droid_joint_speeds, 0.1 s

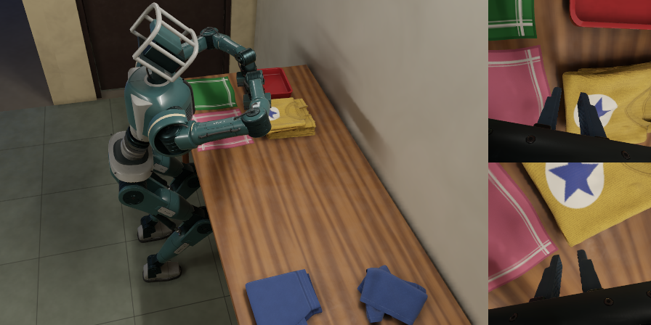R joints 113 24 -102 106 -80 81 7, 432 -50 122, 17 -1 -98, 94 -28 17, 24. L joints 91 35 -77 109 -95 100 148, 446 115 120, 18 1 -98, 95 -27 17, 25. Torso joints 254. Base. Camera -85 -1481 1384, 22 67 -71, 96 -26 5

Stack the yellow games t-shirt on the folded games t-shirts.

[-0.03, -0.03, -0.03, -0.30, -0.05, -0.03, 0.38, 0.77, 0.04, -0.04, -0.03, -0.26, -0.10, -0.06, -0.91, 0.76, 0.000, 0.000, 0.000, 0.00]
